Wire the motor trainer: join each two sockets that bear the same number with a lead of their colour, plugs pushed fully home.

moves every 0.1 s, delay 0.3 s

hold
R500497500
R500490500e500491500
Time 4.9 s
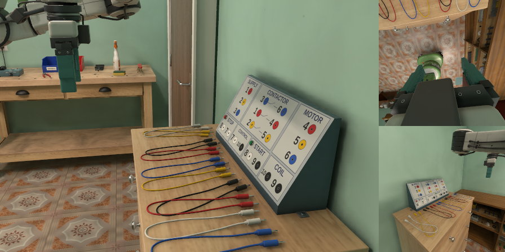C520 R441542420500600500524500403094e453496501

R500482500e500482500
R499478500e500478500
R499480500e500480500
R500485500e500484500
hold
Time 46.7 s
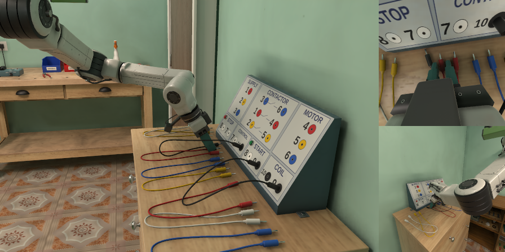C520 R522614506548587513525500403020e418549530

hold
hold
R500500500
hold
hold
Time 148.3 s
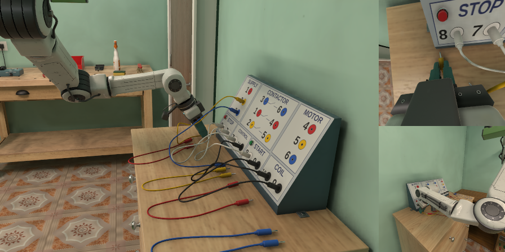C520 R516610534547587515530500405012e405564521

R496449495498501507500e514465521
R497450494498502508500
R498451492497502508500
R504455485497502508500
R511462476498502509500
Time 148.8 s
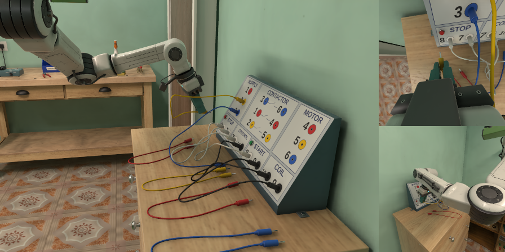C520 R513587532539591512528501404012e409552529

R518474467498501509500e543472502
R522484462498501508500
R524494459498502508500
R526501457498502508500
R526504457498501508500
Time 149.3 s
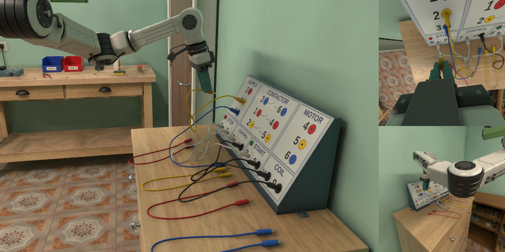C520 R519567520524597506525500403012e425536534

R525505457498501507500e544493479
R525508458499502506500e541494477
R524512460499501505500e537499475
R518522471499501504500e525506479
R511530483e513511486
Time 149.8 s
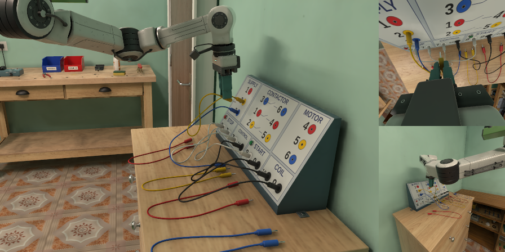C520 R533568497509600502522500403012e450531526

R508525494500500501500
R508515499
R507507502
R505503502
R503501500
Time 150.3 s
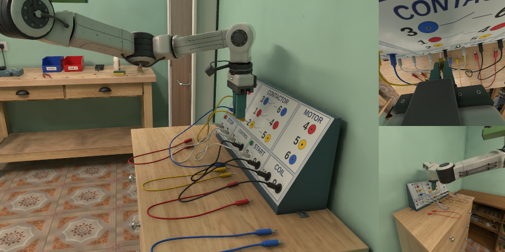C520 R541580486503600501521500402012e463533516

hold
R500500500
hold
hold
hold
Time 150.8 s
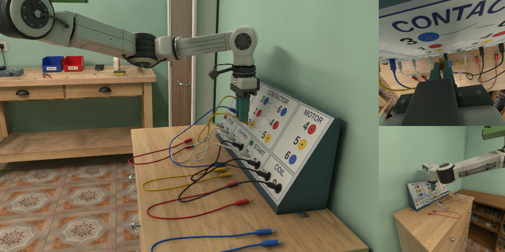C520 R543582487504600501521500402012e464534515

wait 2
R501501501
R503503501
R506504501
R510505502500500499500
R516508503
R516509503
R513507502
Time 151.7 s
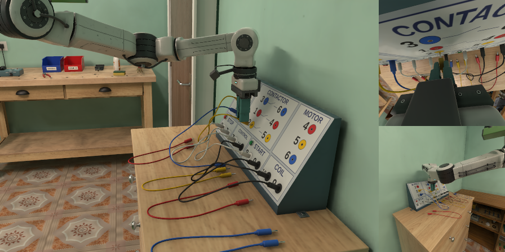C520 R545583487503600501521500402012e466534514

hold
R506504501
hold
hold
R503503500
R501501500500500497512
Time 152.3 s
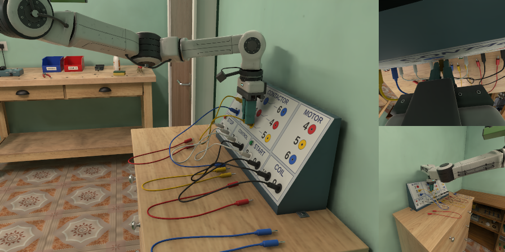C520 R548585488502600500521500402012e468533511

R500501499
hold
hold
hold
hold
hold
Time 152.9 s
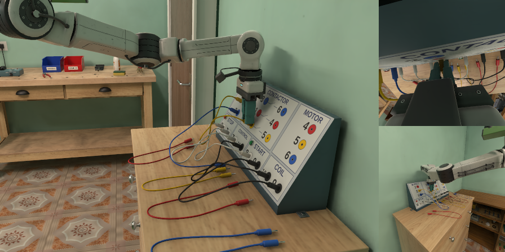C520 R548585488504600501521500402017e467534512

hold
hold
hold
R499489500
R497477500
R490468501501498498500
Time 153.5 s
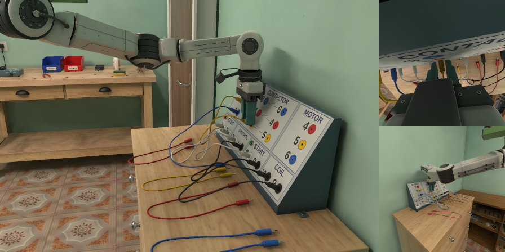C520 R548585488504600501521500402024e467534512

R481467502501496496496e484490518
R468479504502495493500e470501525
R458495506502494491500e458514527
R454504507502492490500e451521525
R453505507503491490500
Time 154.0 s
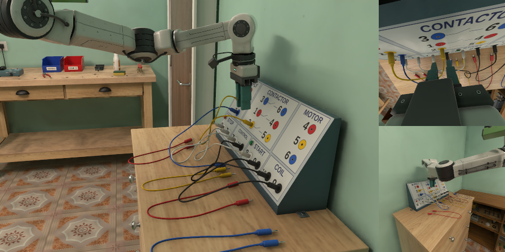C520 R540571489511599503526500403024e460531520

R453506507504491490500
R454505508504491490500
R454505508504492490500
R453505508505492490500e447516507
R453505508505492491500e446513504
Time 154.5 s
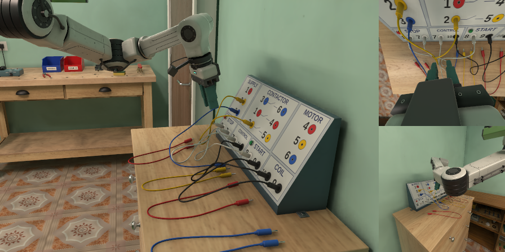C520 R515574493529595513541500409024e433542530

R454505508504493492500e446512500
R459507507503495495500e450510497
R466508507502497497500e457508495
R481509506e471505496
R494509505
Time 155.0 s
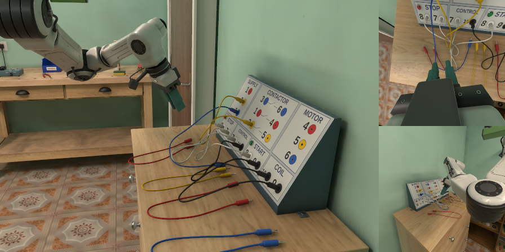C520 R493576496541588524552499414020e409549531

R501507504
R502504502
hold
hold
hold
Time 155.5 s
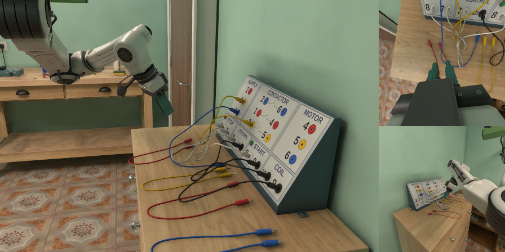C520 R486581499542587526553500415020e395551529

R501508506500496500493
R503516512501492500500
R504522516501489500500
R505525518500487500500
R507530519500487500500
R509533518500490500500
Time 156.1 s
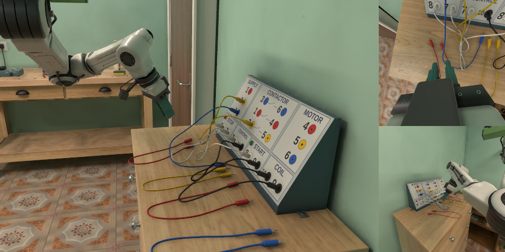C520 R487585502540587530560500420014e395555527

R512535517501495499500e501510492
R514535515e502507495
R512529512500500500500
R509521507500500500507
R510511498
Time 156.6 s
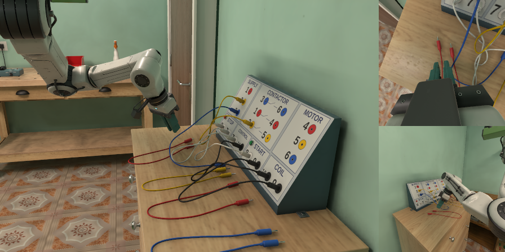C520 R492603512535586537572500431013e395561522

R514503490
R515500487
R515501487
R511505493
R507509501
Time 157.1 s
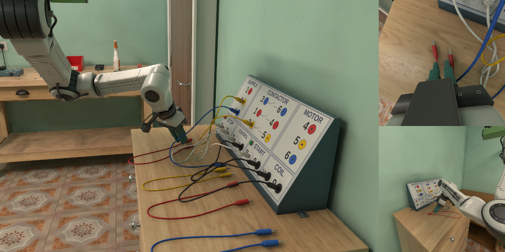C520 R498611513534586537573500431019e399564521

R503508503
R501505502
hold
R500500500
R500499499500500500480
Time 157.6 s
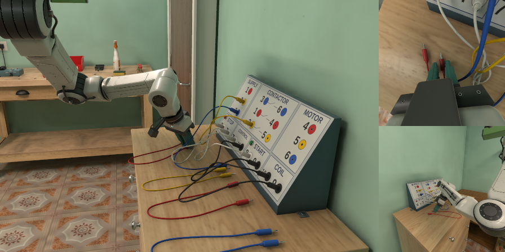C520 R503614511534586537573500431020e405566519

hold
hold
hold
R500500500
hold
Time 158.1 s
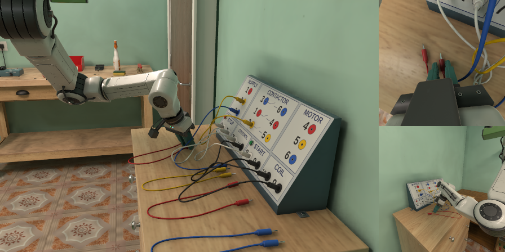C520 R503614511535586537573500431020e405567519

hold
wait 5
R497490497499501501500
R493477495498502501500e500489508
R493462496497504503500
R495451498496507504500
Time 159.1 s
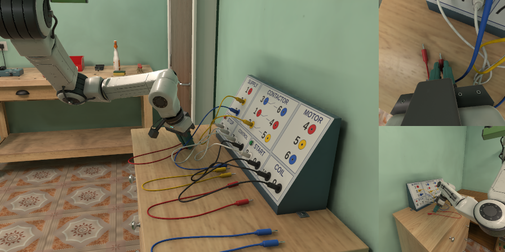C520 R503614511534587536572500431011e405566519

R497446498495509506500
R498446498495510507500e516468520
R503446497495511507500e522465519
R508447494495512508500e527456520
R518453489495512508500e537448517
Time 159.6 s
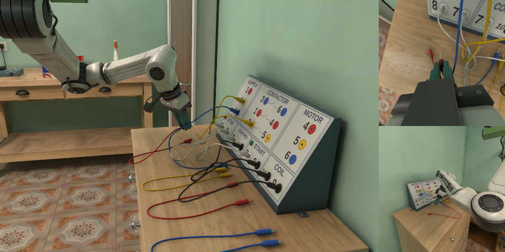C520 R500593509532590528565500424011e407557526

R528460485495512508500e545443512
R538471481495512509500e553455501
R544481479496511509500e558472489
R547490477496511508500e556483482
R548495477497511507500e554487477
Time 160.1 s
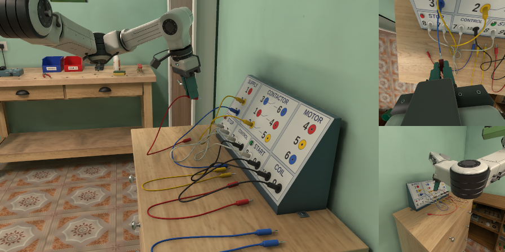C520 R507567504523597513547500412011e424532536

R548498477498510507500e552487473
R546502478498508506500
R536515483499506505500
R525526490500504503500
R516525497
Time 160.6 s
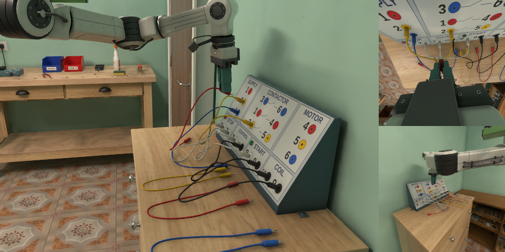C520 R535561491507600502527500404011e460519522

R510517501
R506509502
R504504501
R503501501
hold
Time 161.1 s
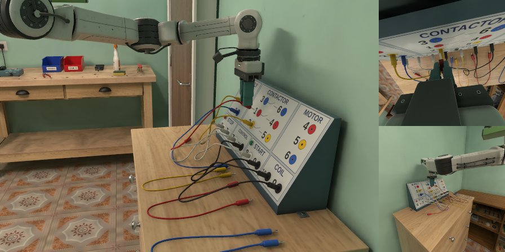C520 R546571488503600501522500402011e467523516

R501500500
hold
hold
hold
R501501500
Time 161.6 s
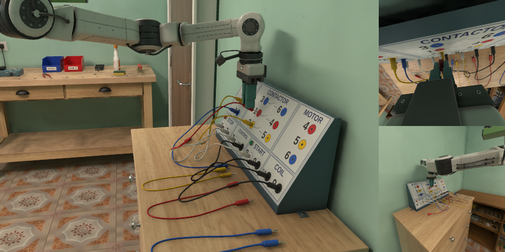C520 R548572488503600501522500402011e468523515

R504503499500501499500
R508504500
R511505502
R514507503
R516508502
R511506502
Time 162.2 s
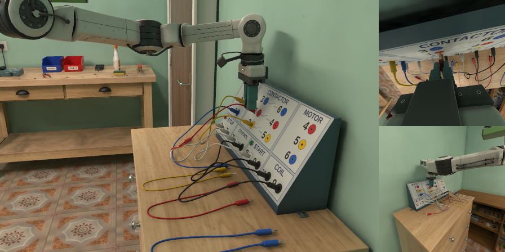C520 R550574488504600501521500402011e470523513

hold
R507504501
hold
hold
R503502500
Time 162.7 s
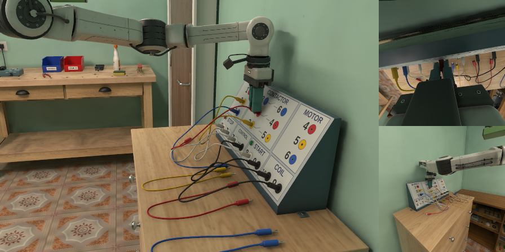C520 R553575489501600500521500402011e473523510

R500501499500500497513e495499506
R500500499
R500500499
hold
hold
hold
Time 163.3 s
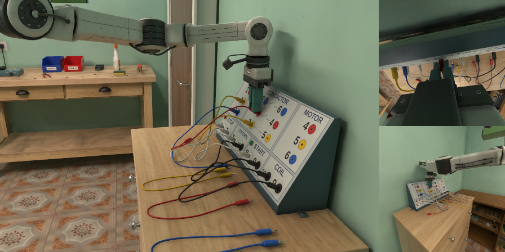C520 R553575489503600501522500402013e472522511

hold
hold
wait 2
R499488500
R497475500
R486467502501498498500
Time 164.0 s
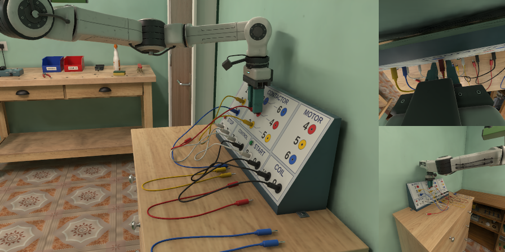C520 R553575489504600501521500402024e471523512

R473469504501496496496
R460482506501495494500e464502531
R452498507502494493500e453511534
R448507508502493492500e449516531
R447508508502492492500e447518527
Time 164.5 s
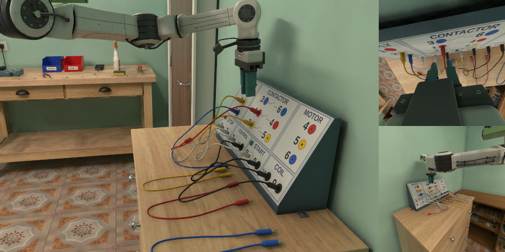C520 R545562490509600502525500403024e467519517

R448508509503491491500e447517522
R448509509504491491500e446517518
R447508509504491491500e445515514
R447508509504491492500e445515510
R447507509504491492500e443514506
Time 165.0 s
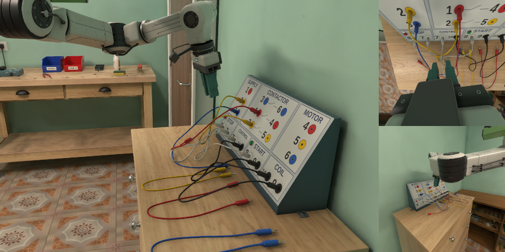C520 R518565494524596510539500408020e439526532

R447507509504492492500e440513502
R447507509504493493500e438512498
R450509509504494494500e438511493
R462514512503495496500
R477518514502496498500
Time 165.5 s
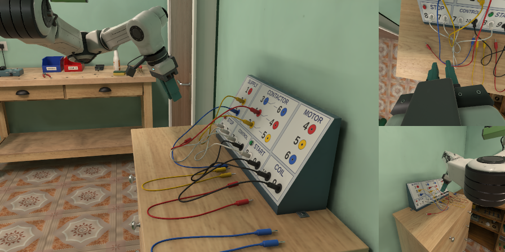C520 R489569499537590523553500415020e408534537

R493517512
R502512508
R505507504
R504503502
R502501501
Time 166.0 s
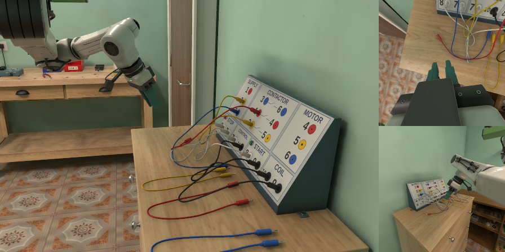C520 R475577505541587529558500419020e383540532

hold
hold
R509506503500497500500
R519513507500493499500
R527518510500489500500
R531521512500486500500
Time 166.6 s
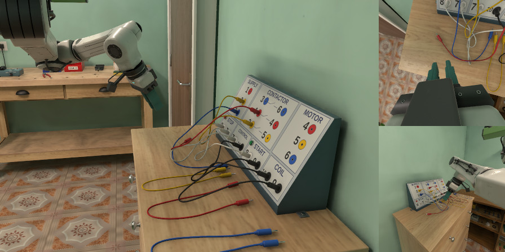C520 R477579506540587529559500419020e385542531

R531524513500484500500e537516496
R528527514500484500500e532515494
R522531516501485499500e523517491
R517536519501487499500e514518490
R514539520500492500500e506515491
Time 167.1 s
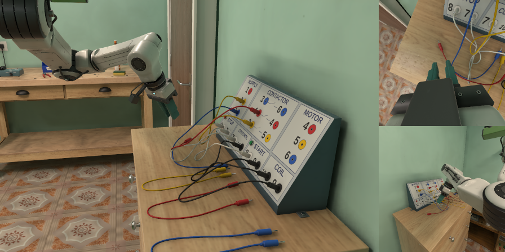C520 R491589512533587537574500433020e399549530

R512539519e502512492
R509530514e500509494
R506519509e500506497
R504510506e499502499
R502506503
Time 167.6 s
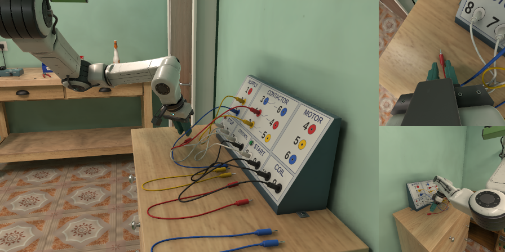C520 R500608522526587543586500448020e407557526

hold
R500501500
R499500500500500500480
hold
hold
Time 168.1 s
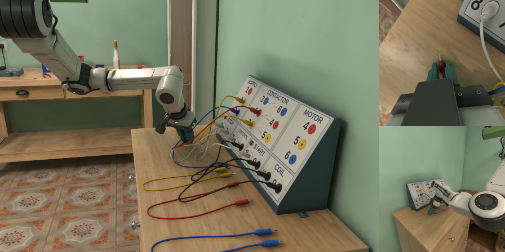C520 R502614525526587543585500448020e407559525

hold
hold
hold
hold
hold
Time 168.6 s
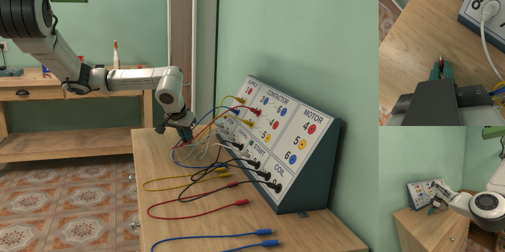C520 R502614525526587543585500448012e407559525

R498489496
R496476493
R493463489
R492454487500501500500e502483511
R495449488498504501500e505477514
R500448492496508503500e508474514
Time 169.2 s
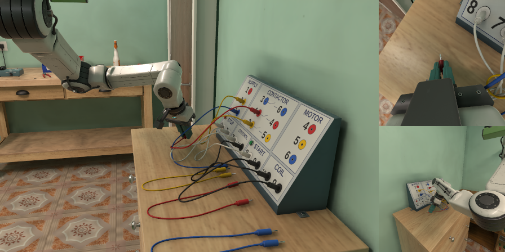C520 R500605522526587542585500448011e407557526

R504448495494512505500e510471514
R506449497493515506500e511469514
R508451498493516506500e514468512
R511454499494516506500e517468510
R517458499494515507500e522460510
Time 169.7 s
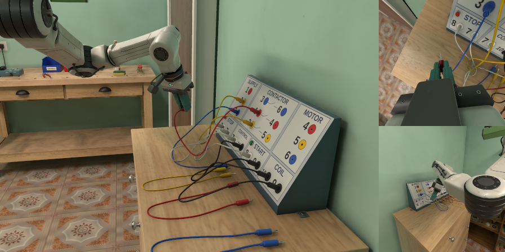C520 R500578518527591531575500434011e411542534

R523463500494515508500e529456507
R531470501495516508500e535465501
R538478501495516507500e540474495
R543487502496515508500e547480489
R546493503497515508500e551489483
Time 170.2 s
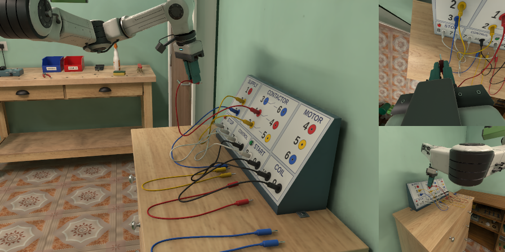C520 R509557518521597514555500417011e421525538

R549497503498515508500e554492477
R548501504498513507500e553494473
R538515503499510505500e540501476
R525528503500506503500e523509483
R515526503501503501500
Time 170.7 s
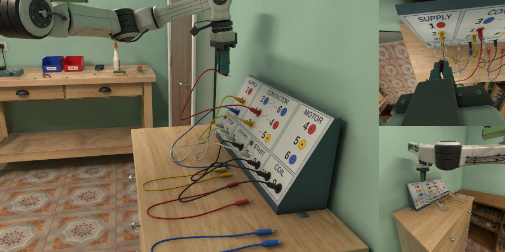C520 R533552519508600502529499404011e447515531

R510516503
R506508502
R504505501
R503502500
R502501500
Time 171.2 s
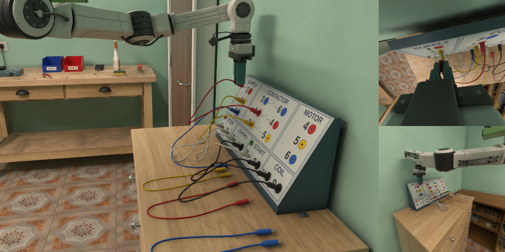C520 R545562521504600501521500402011e461518522

hold
hold
hold
hold
R502501500500499501500
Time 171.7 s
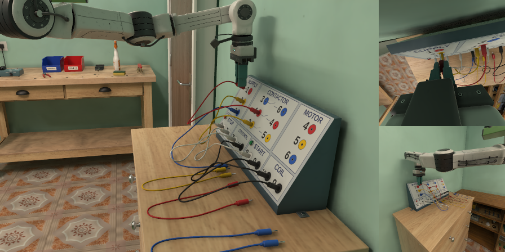C520 R546563521504600501521500402011e462518521

R505503501500499502500
R508505502
R510506503
R513506503
R515507503
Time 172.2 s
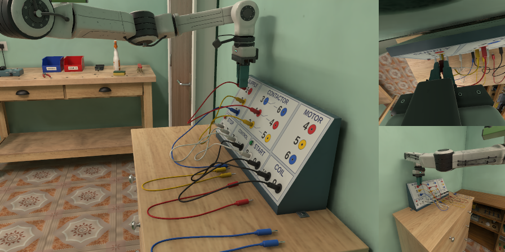C520 R547564521502600501522500402011e463517520

R511505502
hold
hold
R503501501
R500500500501500498513
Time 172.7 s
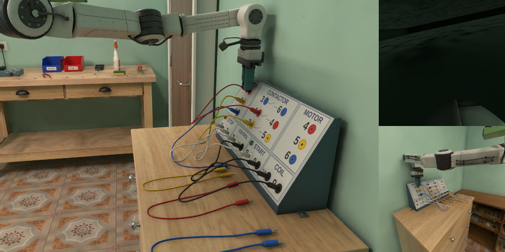C520 R551566522500600500522500402011e470516515

R499499500
hold
hold
hold
R500500499
hold
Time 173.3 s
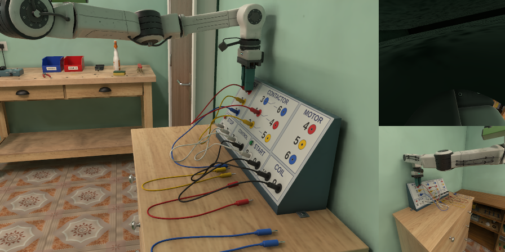C520 R551566522501600501521500402023e468517516

hold
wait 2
R500488500
R498476499500500499500
R489468491500500498500
R479470483501500496496e476494521
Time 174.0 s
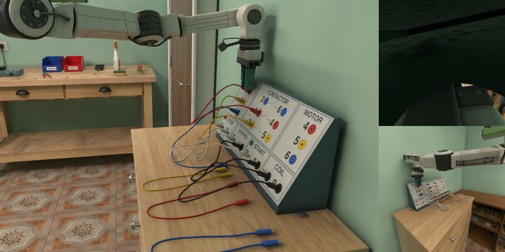C520 R551566522502600501522500402024e468517516

R470486475501501494500e466500527
R463504469501502492500e458513528
R460514466501502492500e459522523
R460514465501501491500e461524518
R460514465501501490500
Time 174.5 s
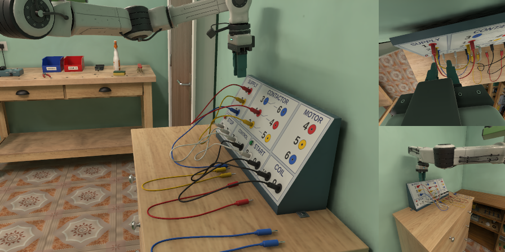C520 R542554514510599503521501402024e459514524

R460513465501502490500
R461513466501502490500
R461513466501502490500e469522505
R461513465501502491500e473520503
R461513465501502491500e476520500
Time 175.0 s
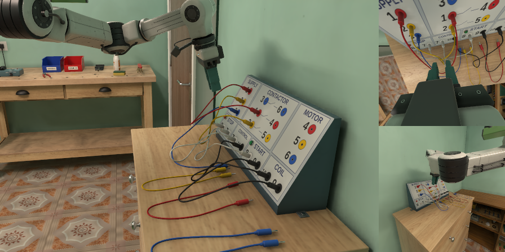C520 R521561495528596506518501402020e438526533

R461513466501501492500e479521499
R463513467501501493500e485521496
R475518471500501494500e491520494
R489522478500501496500
R501519488
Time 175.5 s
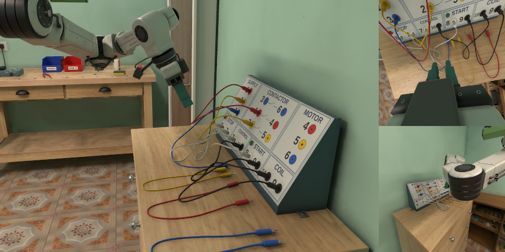C520 R500569476545589507515501401020e424538534

R506513496
R506507500
R505503500
hold
hold
